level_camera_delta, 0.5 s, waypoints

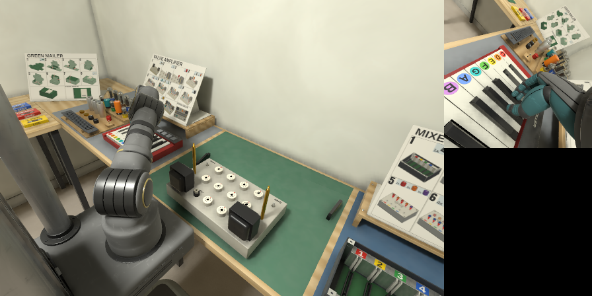R -383 545 945, 8 99 -6, -77 10 63, 19, tips 13 23 105, 18 54 106, 4 56 106. Base. Camera 610, 3 56 83, 100 -5 0

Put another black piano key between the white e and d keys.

R535422483500517502501t500500500i500502500m499500500 B500500500
